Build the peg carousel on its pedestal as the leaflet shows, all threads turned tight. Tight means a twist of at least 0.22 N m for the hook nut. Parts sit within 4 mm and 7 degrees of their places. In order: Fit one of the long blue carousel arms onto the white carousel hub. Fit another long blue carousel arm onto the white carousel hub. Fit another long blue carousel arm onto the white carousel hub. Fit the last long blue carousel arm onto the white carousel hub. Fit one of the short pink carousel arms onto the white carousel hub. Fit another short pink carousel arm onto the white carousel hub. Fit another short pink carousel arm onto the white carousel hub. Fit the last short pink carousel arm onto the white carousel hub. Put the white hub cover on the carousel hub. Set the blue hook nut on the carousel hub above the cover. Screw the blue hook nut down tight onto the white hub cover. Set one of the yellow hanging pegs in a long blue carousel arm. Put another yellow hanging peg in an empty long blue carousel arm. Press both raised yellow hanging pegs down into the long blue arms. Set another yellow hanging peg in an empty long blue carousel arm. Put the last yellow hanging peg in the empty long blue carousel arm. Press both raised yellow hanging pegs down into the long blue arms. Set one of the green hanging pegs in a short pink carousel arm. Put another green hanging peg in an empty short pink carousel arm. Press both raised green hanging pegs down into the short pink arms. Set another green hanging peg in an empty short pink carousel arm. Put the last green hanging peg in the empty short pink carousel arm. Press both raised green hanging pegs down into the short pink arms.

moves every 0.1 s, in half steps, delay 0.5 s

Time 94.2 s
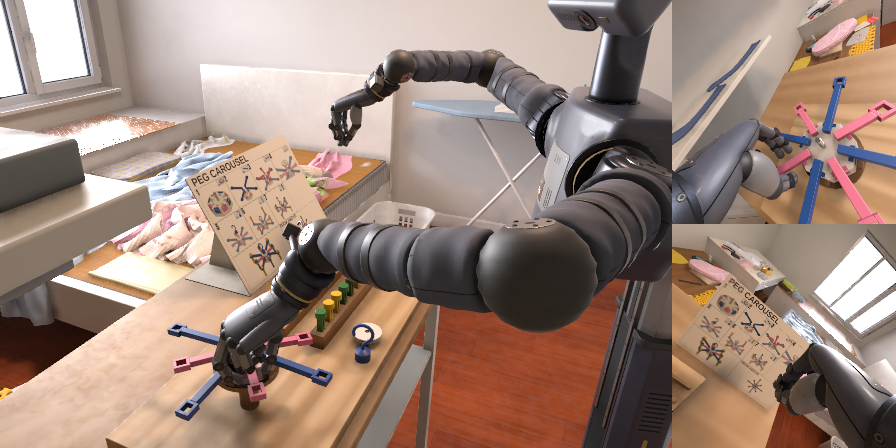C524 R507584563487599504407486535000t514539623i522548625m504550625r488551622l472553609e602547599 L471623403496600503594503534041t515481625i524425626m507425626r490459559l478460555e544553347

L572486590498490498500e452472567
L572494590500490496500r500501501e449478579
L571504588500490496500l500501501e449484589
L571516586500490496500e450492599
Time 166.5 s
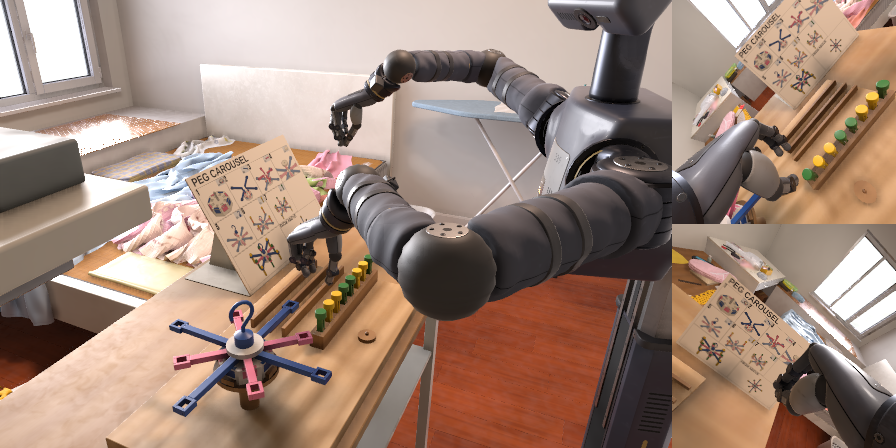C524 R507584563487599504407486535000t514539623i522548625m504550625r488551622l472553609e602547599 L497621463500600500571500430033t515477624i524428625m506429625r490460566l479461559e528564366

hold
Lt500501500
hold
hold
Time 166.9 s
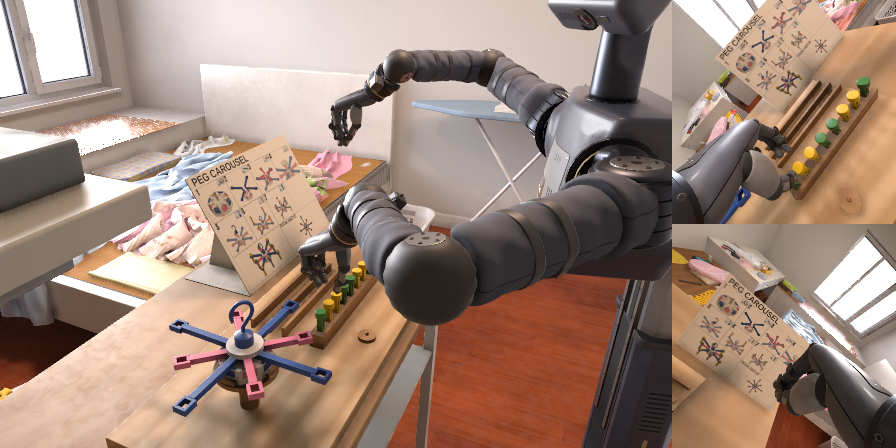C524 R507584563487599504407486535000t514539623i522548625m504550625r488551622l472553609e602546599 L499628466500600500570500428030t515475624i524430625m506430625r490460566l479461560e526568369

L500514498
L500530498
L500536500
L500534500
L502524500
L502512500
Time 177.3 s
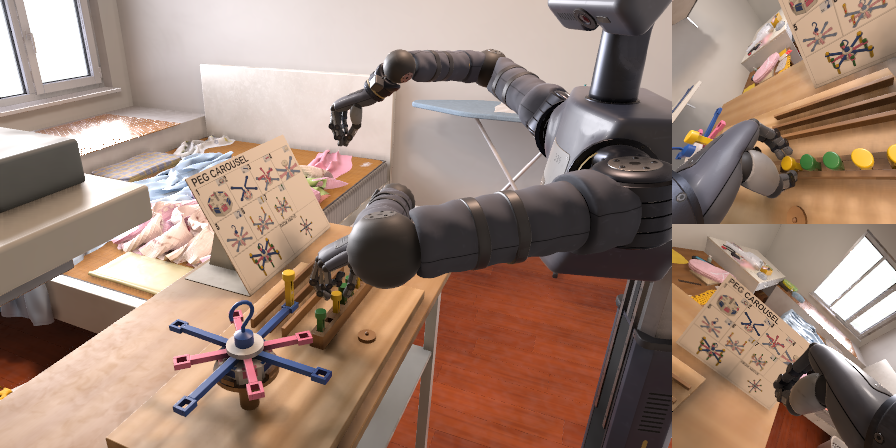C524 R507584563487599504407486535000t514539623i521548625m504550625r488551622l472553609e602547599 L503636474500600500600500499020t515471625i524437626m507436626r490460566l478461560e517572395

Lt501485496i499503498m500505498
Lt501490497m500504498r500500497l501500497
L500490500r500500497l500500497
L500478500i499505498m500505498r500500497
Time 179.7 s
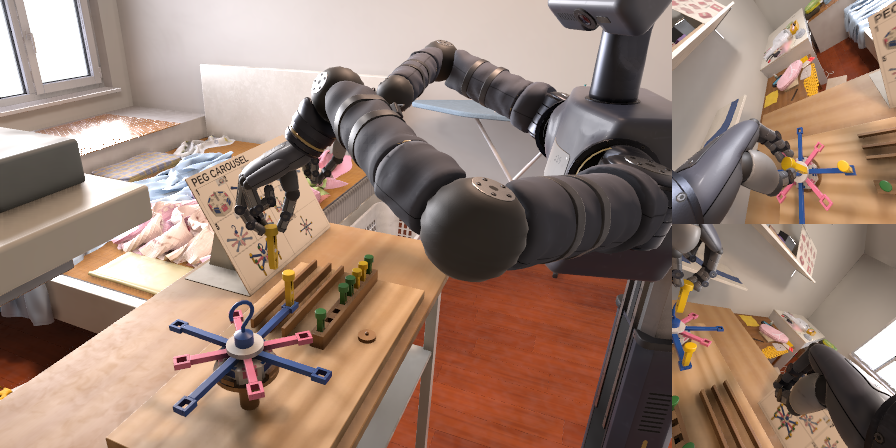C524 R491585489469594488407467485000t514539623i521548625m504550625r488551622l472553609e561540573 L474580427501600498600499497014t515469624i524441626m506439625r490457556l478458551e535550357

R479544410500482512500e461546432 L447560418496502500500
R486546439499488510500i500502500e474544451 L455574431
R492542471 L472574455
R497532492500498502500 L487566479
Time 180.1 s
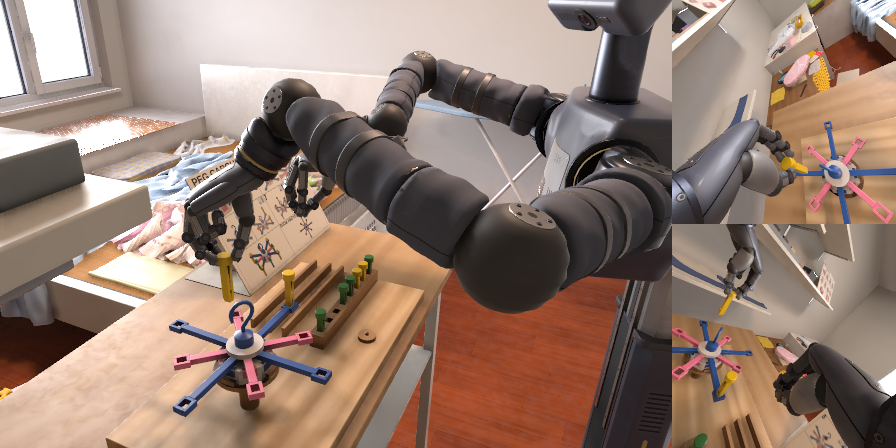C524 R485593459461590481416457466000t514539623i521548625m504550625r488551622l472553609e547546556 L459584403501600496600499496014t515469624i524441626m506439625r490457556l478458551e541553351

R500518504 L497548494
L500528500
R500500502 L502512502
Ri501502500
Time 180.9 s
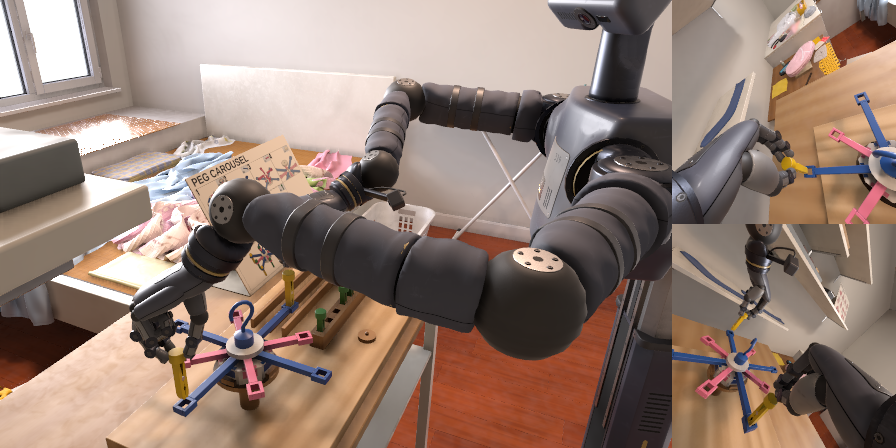C524 R482604447458588478422453459000t514539623i521548625m504550625r488551622l472553609e541556545 L451605389501600494600499495014t515469624i524441626m506439625r490457556l478458551e543561348

hold
R498502498 L500508500
R496506497 L498514500500500498500
R498510498 L498514500
R500508500 L498512502
R500506500 L502510498504500501500
R502506500 L503508494508500503500
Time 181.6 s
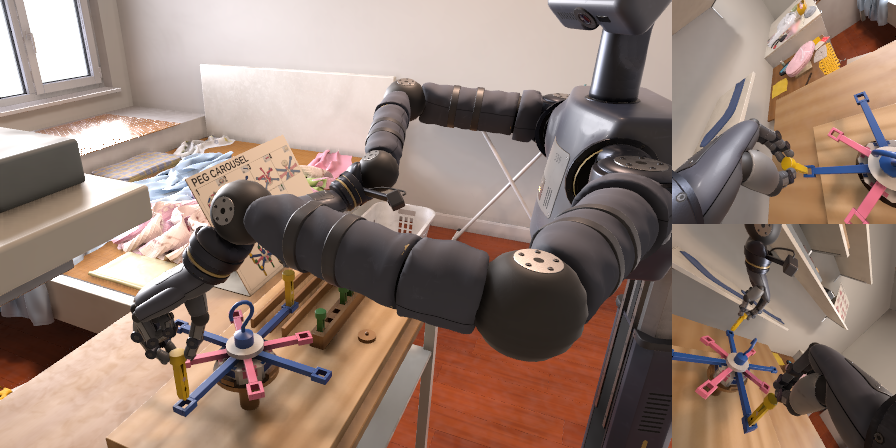C524 R482604447458588478422453459000t514539623i521548625m504550625r488551622l472553609e541556544 L451606389501600494600499495014t515469624i524441626m506439625r490457556l478458551e543562348

R502506500 L503506492508500503500
R502504500 L503506496506500503500
L502504498
R500502500
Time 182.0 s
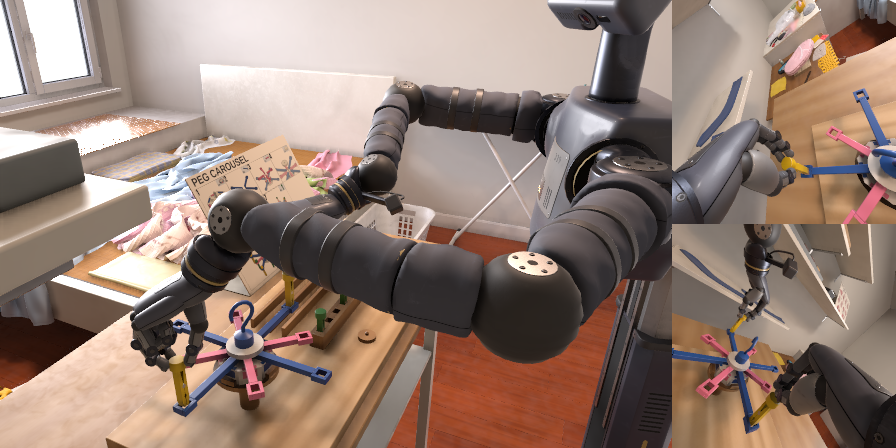C524 R481606447458588478422453459000t514539623i521548625m504550625r488551622l472553609e541558544 L450609389501600496600499495014t515469624i524441626m506439625r490457556l478458551e543563348

hold
Rm500499500
R500502500 L500504500
R500510500i501503500 L500510500
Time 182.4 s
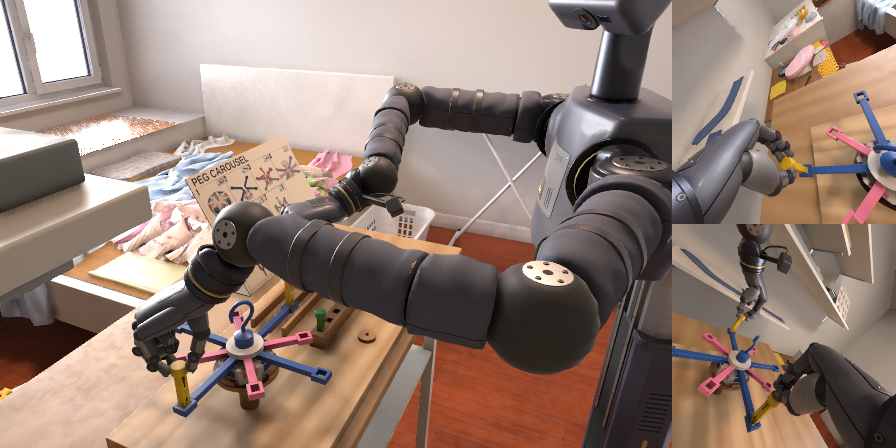C524 R482606447458588478422453459000t514540623i521548625m504550625r488551622l472553609e541559544 L451610388499600500600501495013t515469624i524441626m506439625r490457556l478458551e545564346

R502518500i501503500 L500518500
R500532502t501503499i500501499e498520498 L500530500
R500544502t501507498i500499499m500498499e498524498 L500540500
R498552502t501509497i500498498m500497499 L498544500e496510502
R498550502t501508497i500498498 L498544498
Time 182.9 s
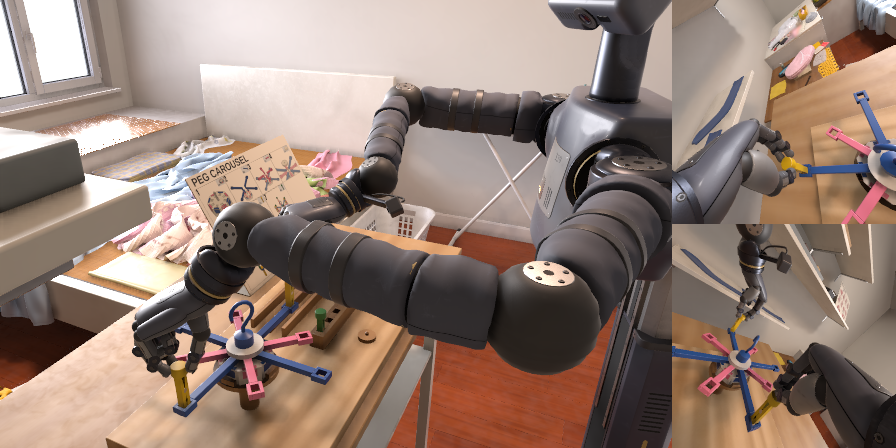C524 R482607447458588478422453459000t514540623i521549625m504550625r488551622l472553609e541559544 L451610388499600500600501495013t515469624i524441626m506439625r490457556l478458551e545564346

R498540500i500498498m500497498 L498534498
R498532500t501506497i500498498 L500528500i498507497m500506498
R498522500t500498500i500503500m500499499 L500518500
R498516502t501501500i499498499m500497500r500496500l500495500 L498512500
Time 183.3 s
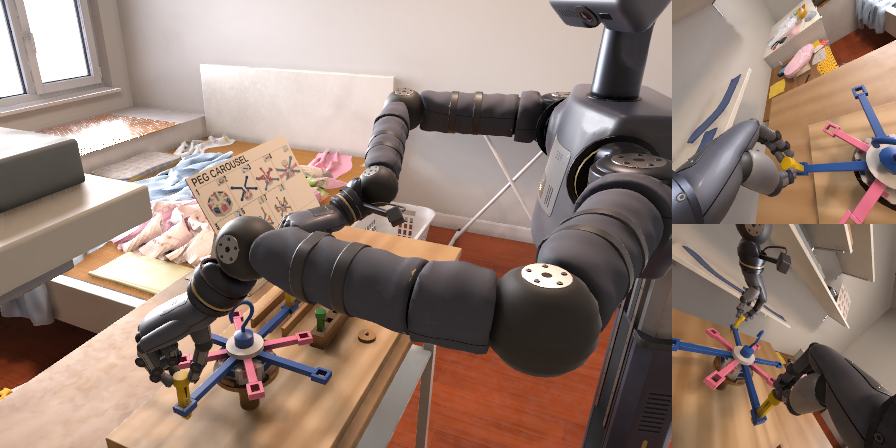C524 R482613447458588478422453459000t514543622i522549625m504550625r488551622l472553609e541564544 L451617388499600500600501495013t515469624i524441625m506439625r490457556l478458551e545566346

Rt501502500i499500499m500498499r500500499l500498500 L498508500
Rt502503500i499499499r500501500l501501500
Rt502505499i499498498r500502500
R498510498t502506499i499497498m501497499
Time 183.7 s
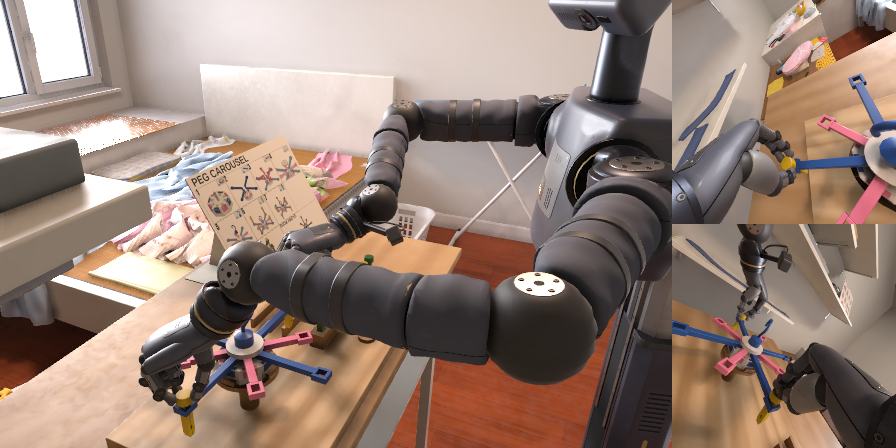C524 R482620447458588478422453459000t513543622i523549625m504550625r488551622l472553609e541569543 L451623388499600500600501495014t515469624i524441625m506439625r490457556l478458551e545567346

Rt503507499i499496498
Rt503508498i499495498m501496498
Lt501491498i499505499m500504499
R498506498 L498504498t500497499i500502499m500502499
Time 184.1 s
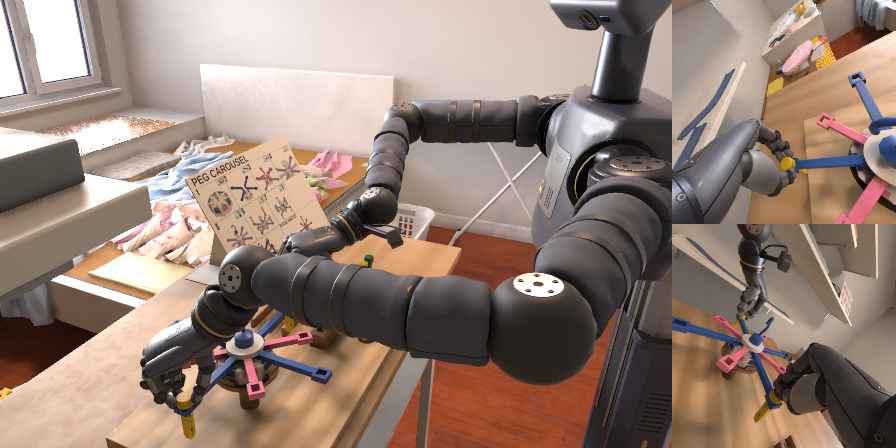C524 R482620447458588478422452460000t513544622i522549625m503550625r488550622l472552609e541569544 L451623388499600500600501495014t515469624i523441625m506439625r490457556l478458551e545567346

R498502498 L498500500t500501500i500499500m500499500
R496500499t503503499i500497499m500497499 Lt500502500i500498500m500498500
R498498500t502498500i501500500m500499499 L500498500t500503500i500497500m500496500
R500482504 L500482500t500504500i500496500m500495500
R504464514500502498500i500501500e501464510 L500460500t500506500i500492500m500491500r500502503l500502504
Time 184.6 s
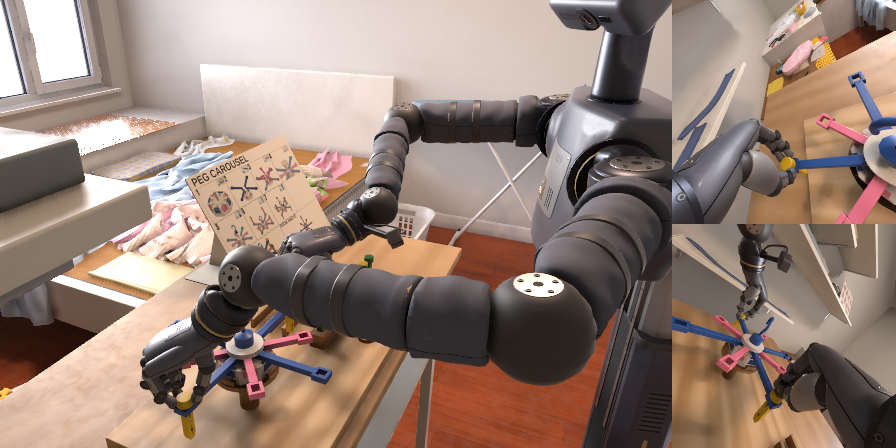C524 R482620447458588478422452460000t512545622i521549625m504551626r488551622l473553609e541569544 L451623388499600500600501495014t515469624i524441625m506439625r490457556l478458551e545567346

R509448539500508496500i500501500m500499500 L505438507t500504500i500493500m500494500r500501503l500501503
R515444569499514492500 L513422521500502500500i500495500m500497500r500502506l501502505e500474498
R520442598499518488500t501501500 L528418549500504500500l501501503
R525442618498522486500m500499499e546446581 L546424577500504500500
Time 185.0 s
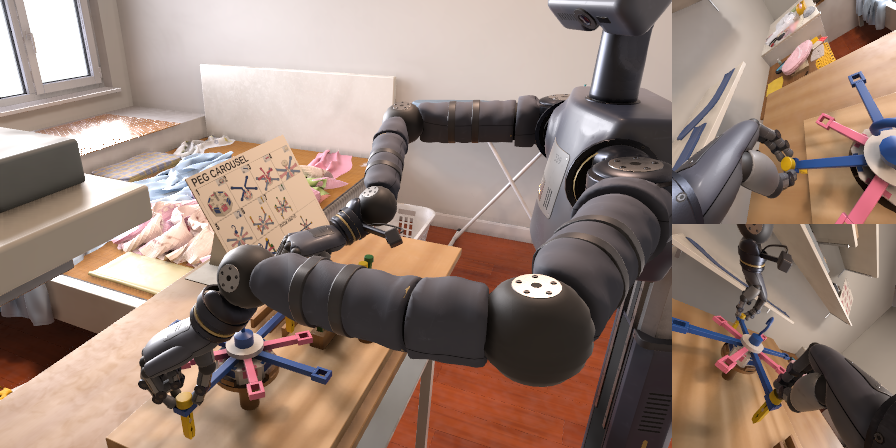C524 R482620447458588479422453459000t513543623i522549625m504551625r488551622l473553609e541568544 L451623388499600500600501495020t515472624i524438625m506436625r490457556l478458551e545567346

R528444624498524486500m500498499e557444582 L556444596500506498500r500500502l500500502
R528446626500526484500e564448579 L559464601500506498500r500500502
R528450626502526484500t501501499e572454578 L561484603500506500500r500500502l500500502
R528452626502526486500e577460571 L564496607500506500500r500500502
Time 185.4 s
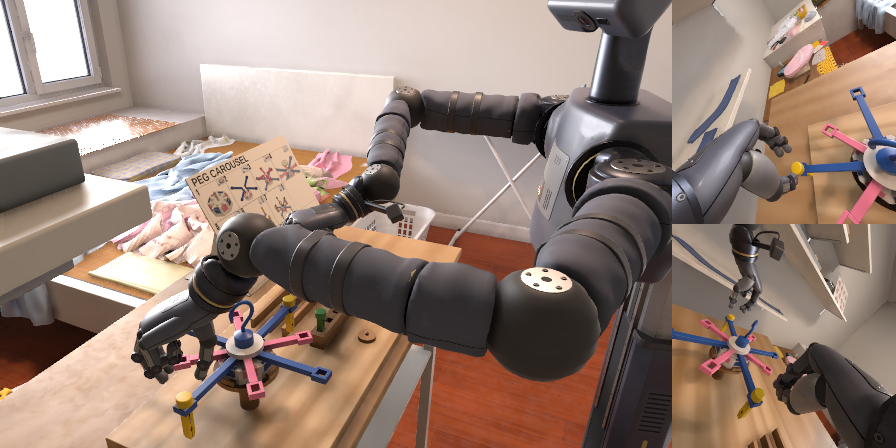C524 R484609458460590481417456466000t513542623i522548625m504551626r488551622l473553609e545557555 L453608391499600500600501494032t515477624i524431625m506429625r490459561l478460555e545562346

R526454628502526486500i501502500e581468566 L564502607500506498500l501500502e464488537
R527458632502526486500t501501500e584476560 L564508607500506498500e461488545
R527462632502528488500e583484554 L562516607500506500500e458496552
R529464631504528487500e580492546 L564522607500508500500e457502562
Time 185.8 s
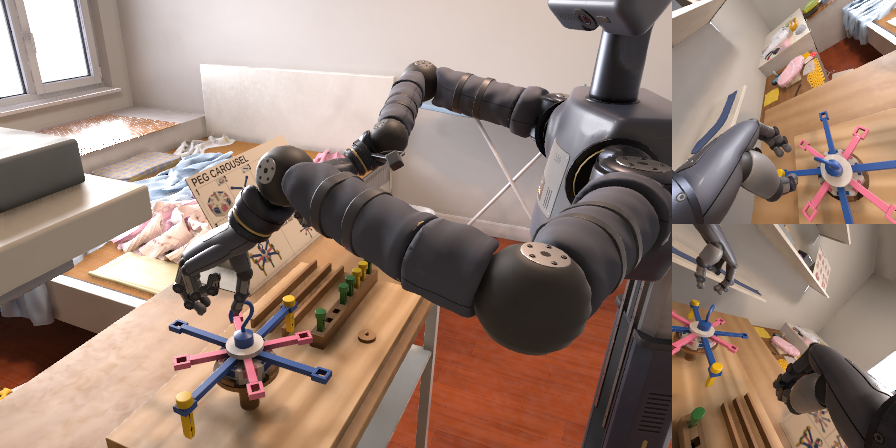C524 R490597486468594487408466483000t513541623i522548625m504550625r488551622l473553609e559546573 L465598412499600500600501490032t515477624i524430625m506429625r490459564l478461558e542559349

R529468631504528487500e578500541 L564524605500508498500e457502572
R526476628505528489500e571506533 L561528603500506498500e458504580
R522490610505524491500e555508523 L561532603500506500500e458508586
R517502587505518491500 L561536603502506500500e461514594
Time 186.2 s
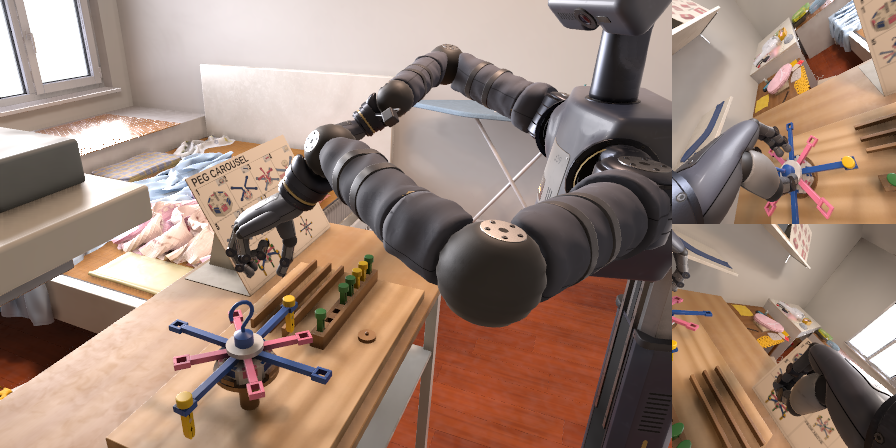C524 R497586518476597495403476504000t513541623i522548625m504550625r488551622l473553609e577541587 L480599439499600500599501485032t515477624i524430625m506429625r490459566l479461560e533557359

R511512555503512494500 L559540601502506500500e466520601
R505518528502506498500 L559544597500506500500e473522602
R501514510502502500500 L558550595500506498500e479524605
R500506502 L556554592500506500500
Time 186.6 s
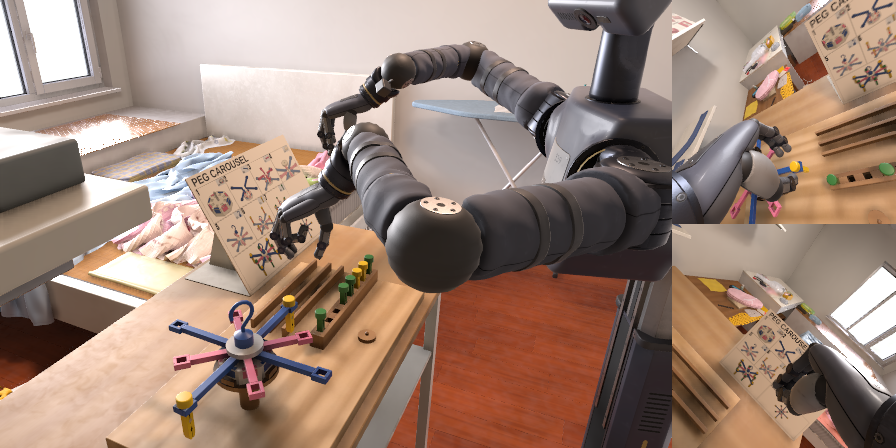C524 R502581543483598501404483521000t513541623i522548625m504550625r488551622l473553609e593542595 L492605459499600499598500481032t515477624i524430625m506429625r490459566l479461560e523558376

L544552575
L531548551500504500500
L517538526
L507526509
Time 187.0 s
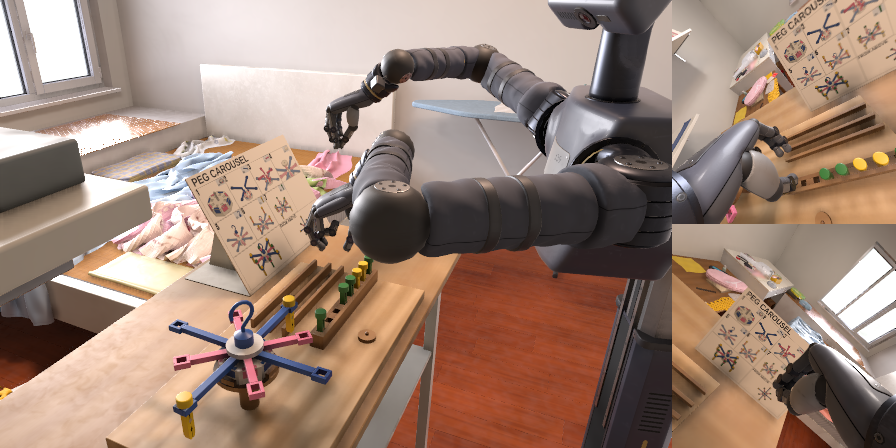C524 R504584554486599504405486528000t513541623i522548625m504550625r488551622l473553609e597544597 L505614482500600500597500476032t515477624i524430625m506429625r490459566l479461560e516563399

L502514500502500500500
hold
L500500500
hold
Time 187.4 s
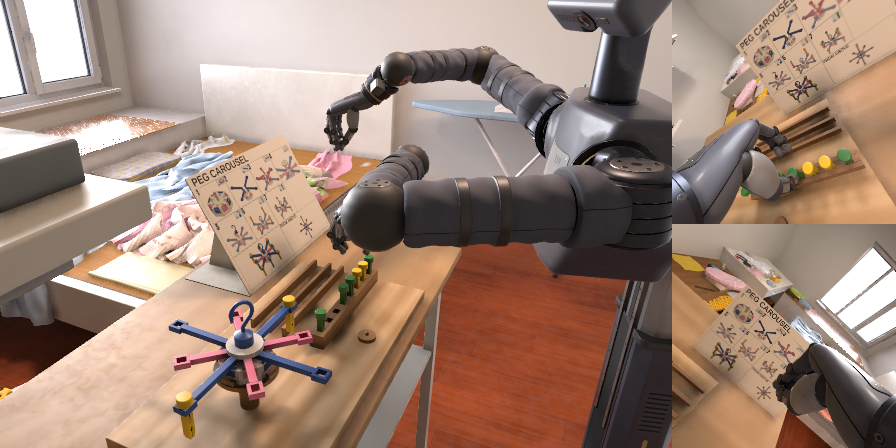C524 R504584554486599504405486528000t513541623i522548625m504550625r488551622l473553609e597544597 L514625497500600499596500473032t515477624i524430625m506429625r490459566l479461560e516570413

hold
hold
L500514500
L500530500
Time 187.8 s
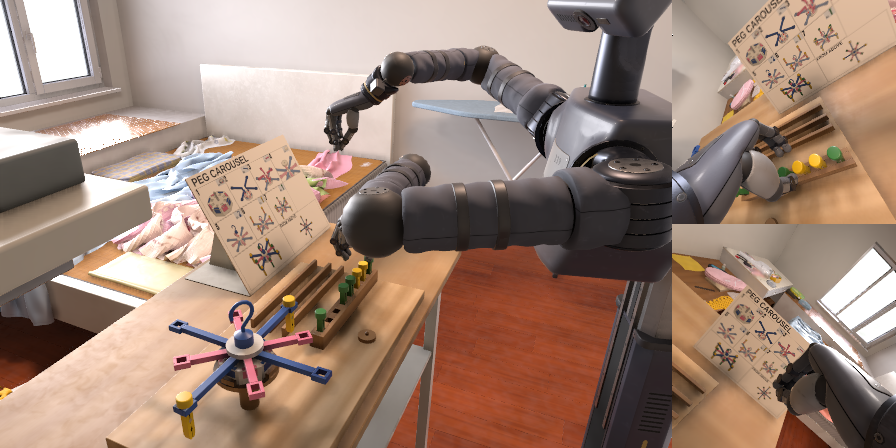C524 R504584554486599504405486528000t513541623i522548625m504550625r488551622l473553609e597544597 L514628497500600500596500473032t515477624i524430625m506429625r490459566l479461560e516571413

L500536500e502514502
L500532500e502512504
L500524500e502512504
L500514498e500504498
L500504498e500500498
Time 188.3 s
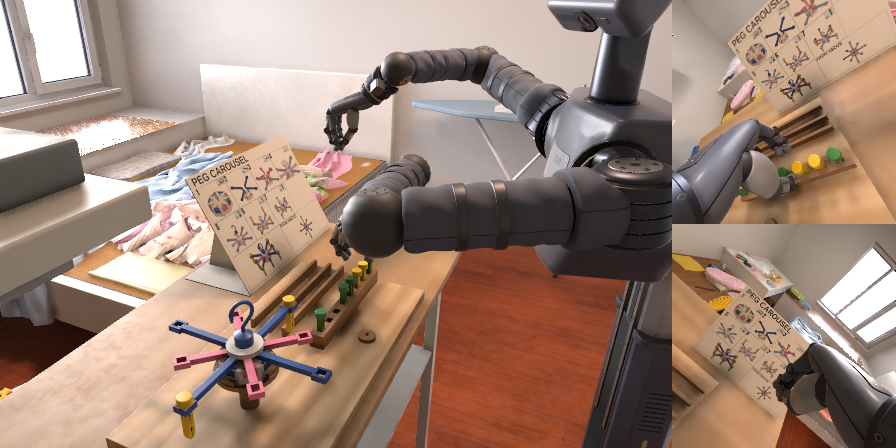C524 R504584554486599504405486528000t513541623i522548625m504550625r488551622l473553609e597544597 L514630497500600500596500473032t515477624i524430625m506429625r490459566l479461560e516573413

hold
L500500500
hold
Lt500496500i500504500m500504500
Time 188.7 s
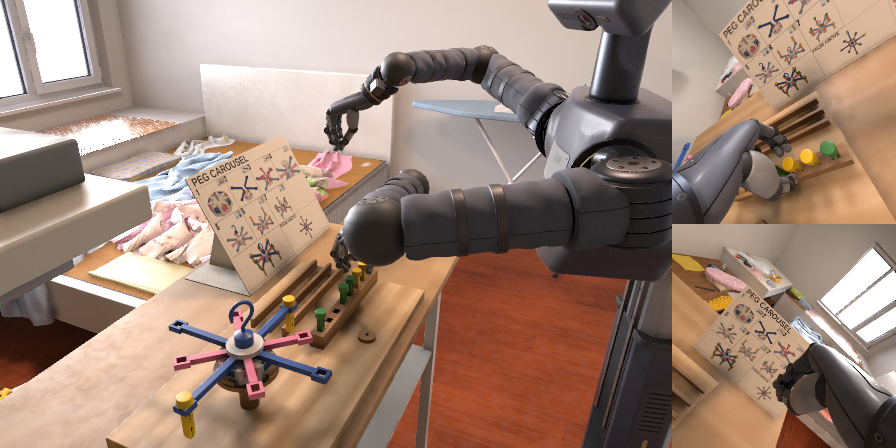C524 R504584554486599504405486528000t513541623i522548625m504550625r488551622l473553609e597544597 L514636498500600500596500473032t515477624i524430625m506429625r490459566l479461560e516575413

Lt500495500m500505500
Li500504500m500505500
Lt500496500i500505500m500505500
Lt500496500m500505500
Lt500496500i500505500m500505500
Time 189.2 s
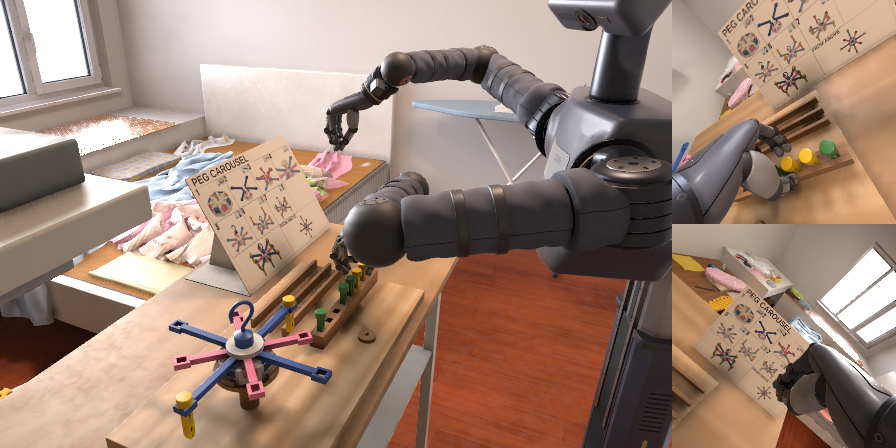C524 R504584554486599504405486528000t513541623i522548625m504550625r488551622l473553609e597544597 L514636497500600500596500473030t515476624i524431625m506430625r490459566l479461560e516575413

Lt500496500i500505500m500502500
Lt500501500i500505500m500500499
Lt500499500i500501500m500502500
Lt501493498i499502499m500504499l500500499
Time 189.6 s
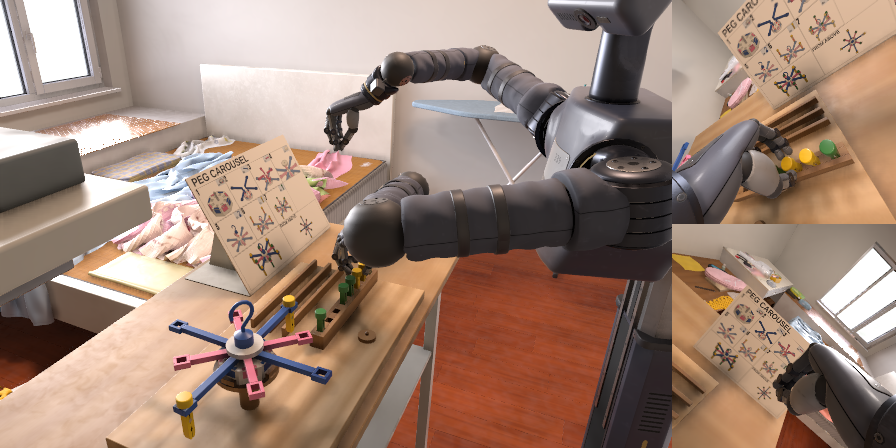C524 R504584554486599504405486528000t513541623i522548625m504550625r488551622l473553609e597544597 L514636497500600500596500473018t515470624i524438625m506437625r490459566l479461560e516575413

Lt501488497i499502498m500505498r500500497l500500497
Li499503499
L500498500i499504499m499506498r500500497l501500497
L500490500i499505499r500500497l501499498
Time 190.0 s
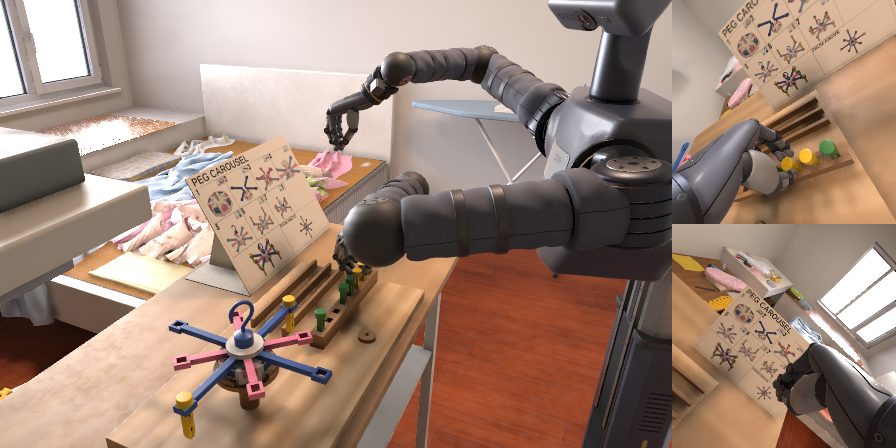C524 R504584554486599504405486528000t513541623i522548625m504550625r488551622l473553609e597544597 L514636497500600500596500473017t515471625i524441626m506438625r490459566l479461560e516575413

L500478500l501499498
L500464500t501490497r500500497l500500498
L500450498t501489497l500500498
L499432494500502500500r500499497l500500498
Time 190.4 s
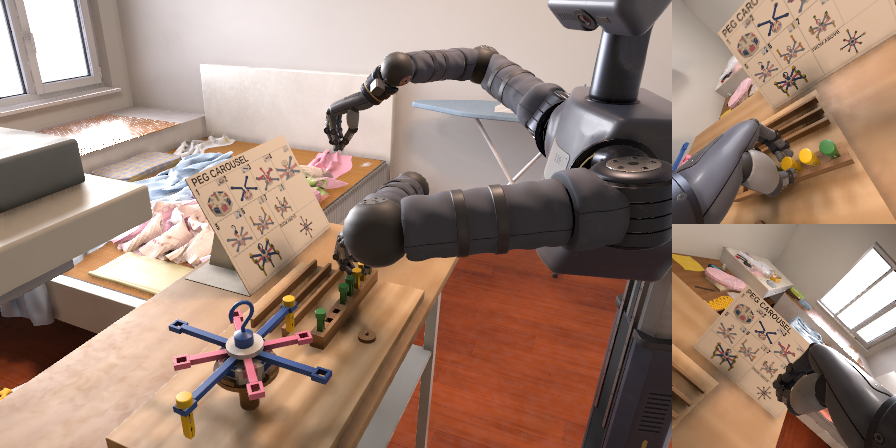C524 R504584554486599504405486528000t513541623i522548625m504550625r488551622l473553609e597544597 L514636497500600500596500473014t515469624i523440625m506439626r490459562l479461556e516575413

L498416486500506500500t500489497i499505498m500506497l500499498e495446476
L496406466500516500500r500499498
L491404445498526500500l500499499
L487414427498536500500t500488496i499506498m500507497r499499499l500499499
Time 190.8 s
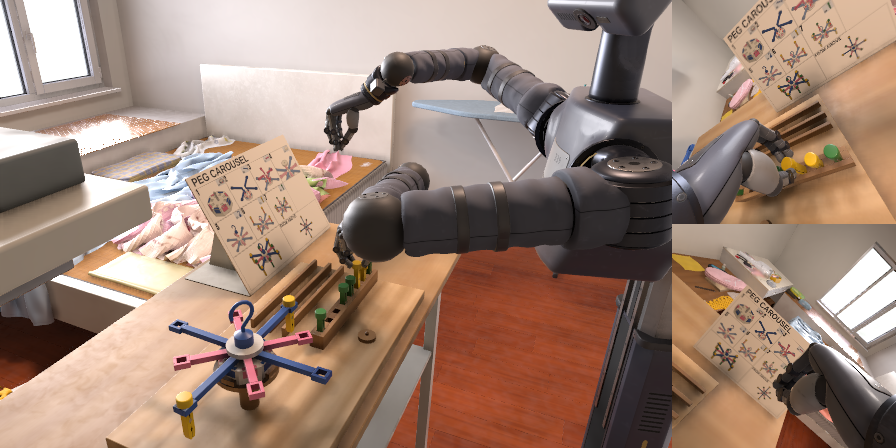C524 R504584554486599504405486528000t513541623i522548625m504550625r488551622l473553609e597544597 L514627497500600500596500473014t515469624i523440625m506439626r490459559l479460554e516572413

L483426413500542500500t500487496
L482440404500546500500r500499499
L483452397498548502500r500499499e553492360
L483462393498552502500e566498369
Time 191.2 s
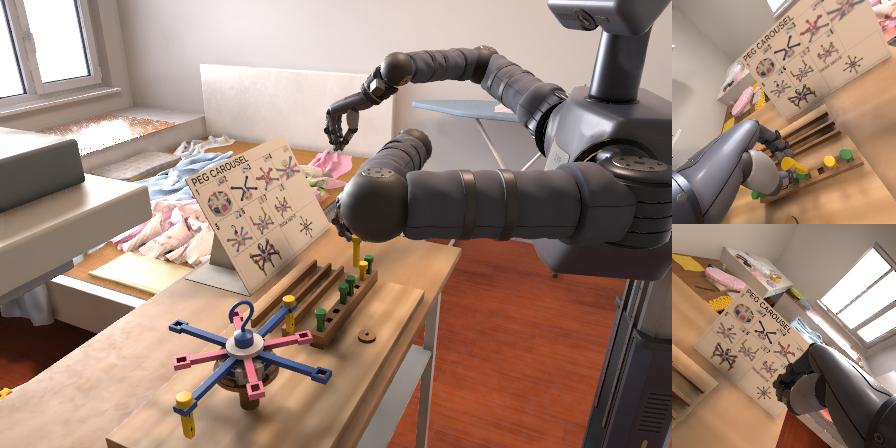C524 R504584554486599504405486528000t513541623i522548625m504550625r488551622l473553609e597544597 L512607488499600499591501458014t515469624i523441625m506439625r490458557l478459552e516560402

L480468392498554500500e574508380
L478478388498554500500e578514396
L478486388498554500500
L480492388498556500500
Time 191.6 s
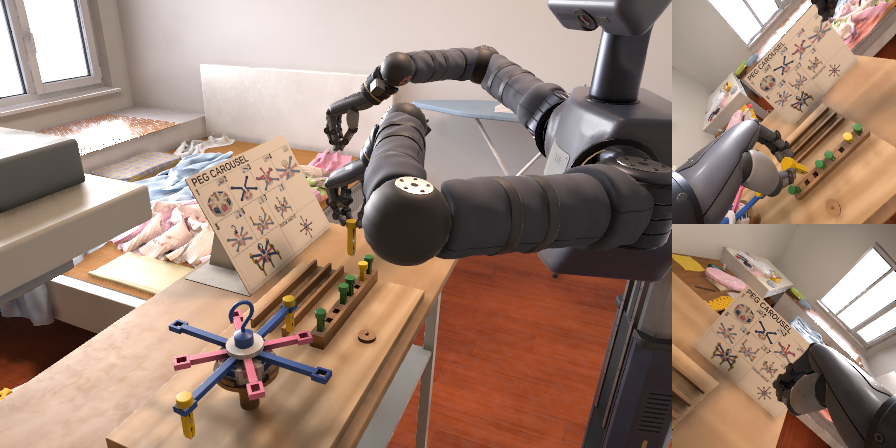C524 R504584554486599504405486528000t513541623i522548625m504550625r488551622l473553609e597544597 L509595470498600500574501433014t515469624i523441625m506439625r490457556l478458551e524556373

L480498388498556500500
L480508388496556502500
L480516388496556502500
L480530392496556500500
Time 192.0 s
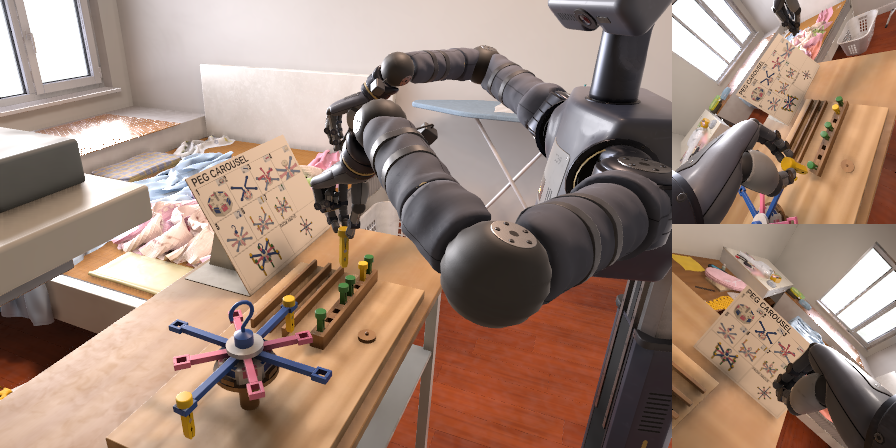C524 R504584554486599504405486528000t513541623i522548625m504550625r488551622l473553609e597544597 L505590445497600500542501409014t515469624i523441625m506439625r490457556l478458551e541558350

L482542402496550500500
L487552427496536500500
L493556457496524500500e504508498
L498544482e504502498
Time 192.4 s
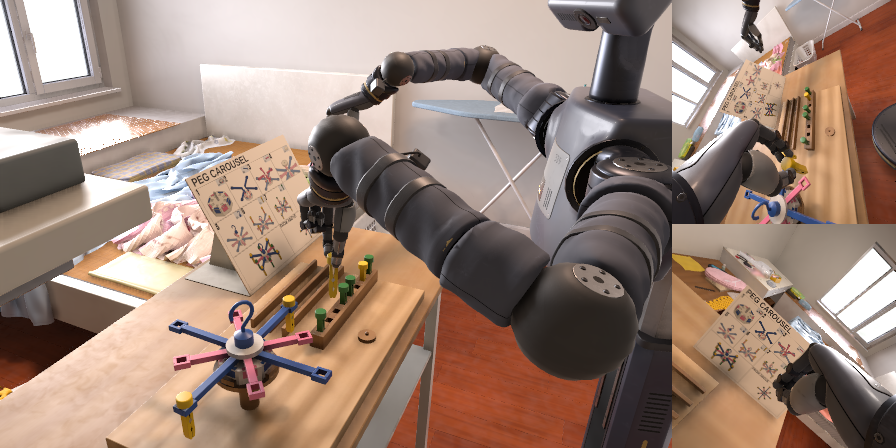C524 R504584554486599504405486528000t513541623i522548625m504550625r488551622l473553609e597544597 L500592417495600500496500400014t515469624i523441625m506439625r490457556l478458551e552562341

L500528496
L502514500
hold
hold
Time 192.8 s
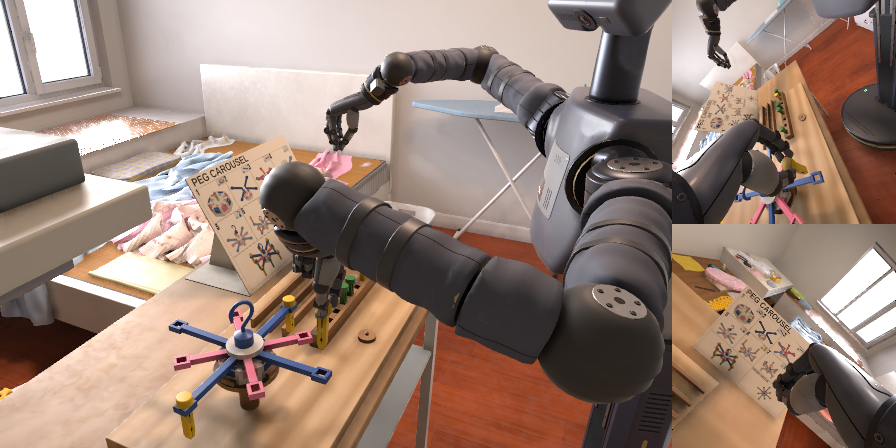C524 R504584554486599504405486528000t513541623i522548625m504550625r488551622l473553609e597544597 L498601403495600500473498404014t515469624i523441625m506439625r490457556l478458551e555565339

hold
hold
L498508502500502500500
L498516502502504502500
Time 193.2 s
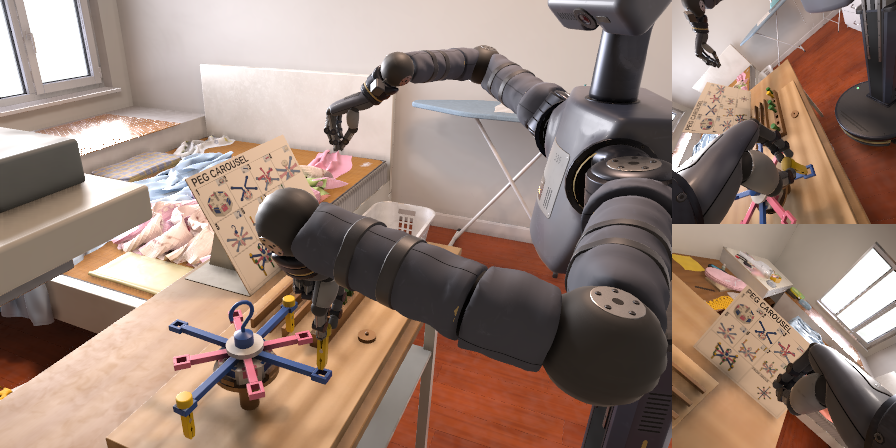C524 R504584554486599504405486528000t513541623i522548625m504550625r488551622l473553609e597544597 L498605403495600499472497404014t515469624i523441625m506439625r490457556l478458551e555565339

L500516500
L504512500
L500508498501500496500
L494508499503500492500
L492508499501500492500
L494506499501500494500
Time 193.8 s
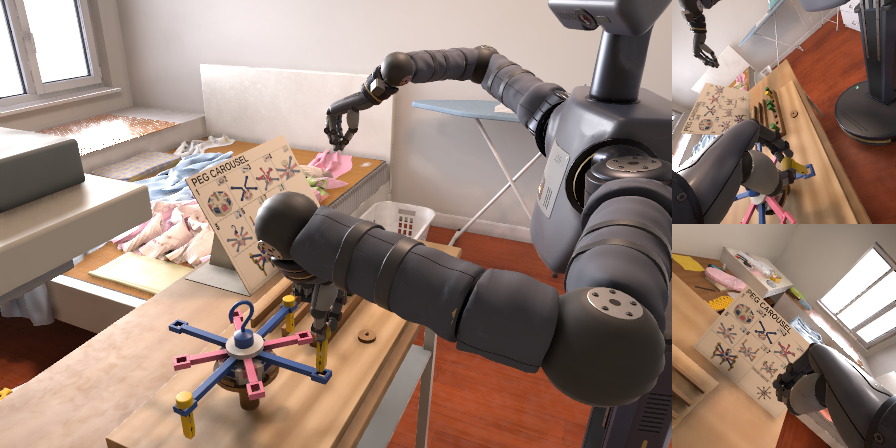C524 R504584554486599504405486528000t513541623i522548625m504550625r488551622l473553609e597544597 L498608403494600500471498404014t515469624i523441625m506439625r490457556l478458551e555566339

Ri500502500
Lt499487497m500508497
L502502500
hold
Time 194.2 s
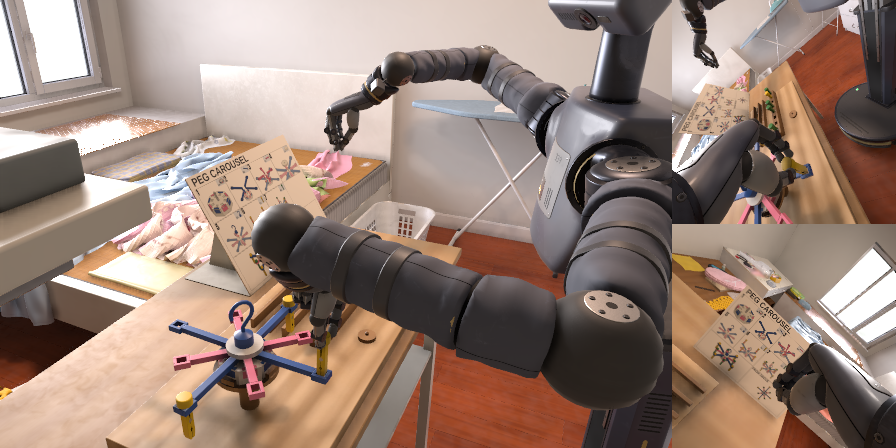C524 R504584554486599504405486528000t513541623i522548625m504550625r488551622l473553609e597544597 L498610403498600501471501404014t515469624i523441625m506439625r490457556l478458551e554567340

hold
hold
Lt500494498i500502499m500504498
Lt501500500i500499500m500501500
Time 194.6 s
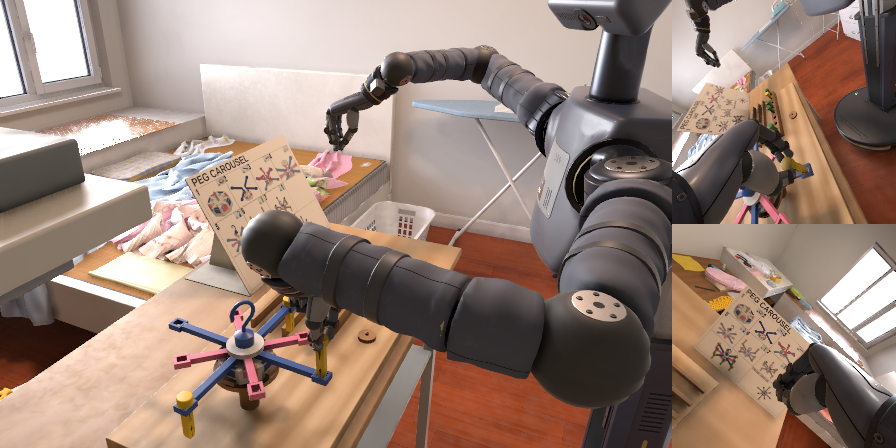C524 R504584554486599504405486528000t513541623i522548625m504550625r488551622l473553609e597544597 L497610403500600502471502404014t514469624i523441625m506439625r490457556l478458551e553567340

Lt500501500i500498500m500498500
Lt500502500i500497500m500497500
Lt500503500i500496500m500496500
Lt500507500i500492500m500492500r500501502l500501501
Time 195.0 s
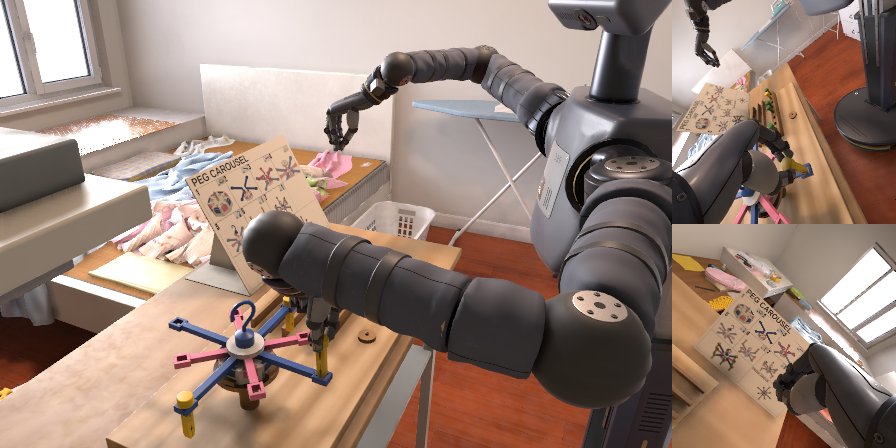C524 R504584554486599504405486528000t513541623i522548625m504550625r488551622l473553609e597544597 L497610403500600502471502404014t514469625i523441625m506439625r490457556l478458551e554567340

Lt500506500m500494500r500503503l500500503
Lt501503500i500495501r500502506l500501503
Lr500501504l501502506
Li500499500
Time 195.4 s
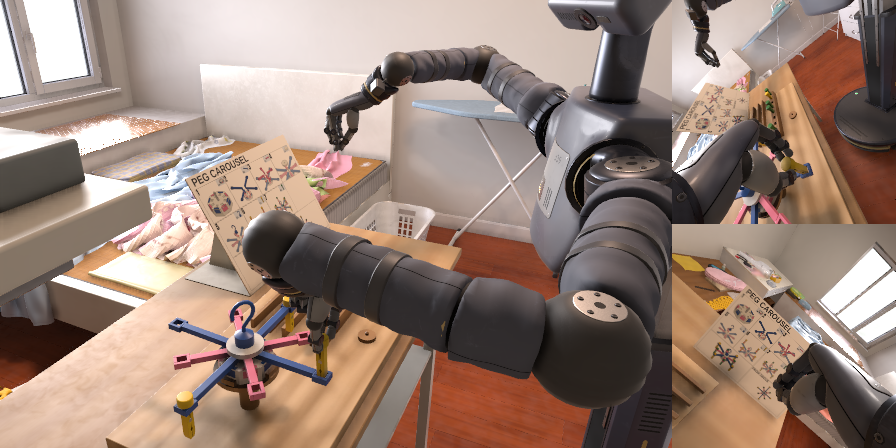C524 R504584554486599504405486528000t513541623i522548625m504550625r488551622l473553609e597544597 L497610403500600502471502404019t514471625i523438625m506436626r490457556l478458551e554567340

L500490500r500500502
L500472500r500500502l500500502
L504464516500494500500r500500502
L510468547500482498500r500500502
